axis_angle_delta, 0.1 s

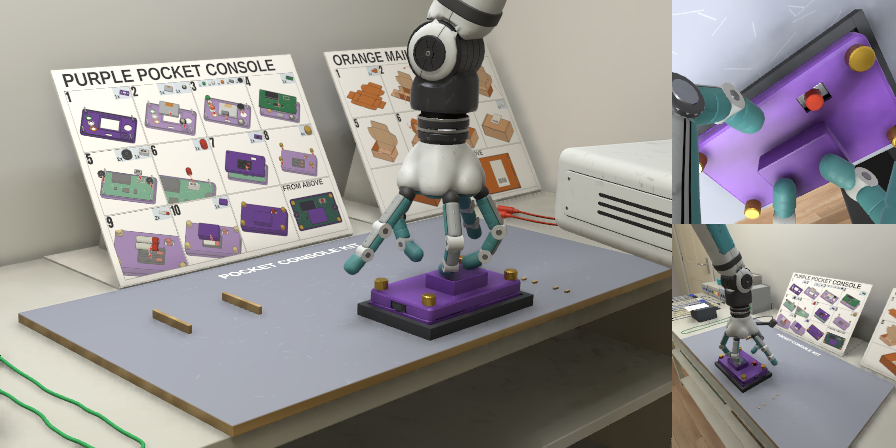R 402 182 65, -1 -1 -100, -96 -29 1, 53, tips 0 -35 136, 113 -36 129, 20 28 136, -19 28 136, -110 -35 132. Base. Camera -617 859 424, 86 -45 -25, -46 -89 2

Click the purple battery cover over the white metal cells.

position: 0.1 0.0 0.3; rotation: 0.28 -0.96 0.00 0.8; gripper: 5.7; thumb: 0.0 0.0 0.0; index: 0.0 0.0 0.0; middle: 0.0 0.3 0.4; ring: -0.1 0.4 0.4; little: -0.3 -0.1 -0.4
base: 0.0 0.0 0.0
